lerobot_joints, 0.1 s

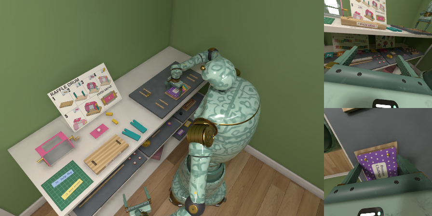R joints 86 56 -94 114 -131 95 -48, 432 -256 49, 0 0 -100, 98 -19 0, 99. L joints -25 43 22 61 -58 98 -156, 282 506 -25, 77 -64 -7, -64 -77 -4, 110. Torso joints 303. Base. Camera 10 786 1132, 29 -59 -75, -87 -49 4
{"right_j1.pos": 85.8, "right_j2.pos": 56.3, "right_j3.pos": -94.4, "right_j4.pos": 114.4, "right_j5.pos": -131.4, "right_j6.pos": 94.9, "right_j7.pos": -48.1, "right_grip.pos": 90, "left_j1.pos": -25.3, "left_j2.pos": 42.6, "left_j3.pos": 22.1, "left_j4.pos": 61.4, "left_j5.pos": -57.6, "left_j6.pos": 98.4, "left_j7.pos": -156.1, "left_grip.pos": 100, "t1.pos": 303.3, "forward.pos": 0.0, "left.pos": 0.0, "turn_left.pos": 0.0}

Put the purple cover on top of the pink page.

{"right_j1.pos": 85.9, "right_j2.pos": 56.4, "right_j3.pos": -94.4, "right_j4.pos": 114.5, "right_j5.pos": -131.3, "right_j6.pos": 95.0, "right_j7.pos": -48.2, "right_grip.pos": 100, "left_j1.pos": -25.3, "left_j2.pos": 42.6, "left_j3.pos": 22.1, "left_j4.pos": 61.4, "left_j5.pos": -57.5, "left_j6.pos": 98.3, "left_j7.pos": -156.1, "left_grip.pos": 100, "t1.pos": 303.1, "forward.pos": 0.0, "left.pos": 0.0, "turn_left.pos": 0.0}
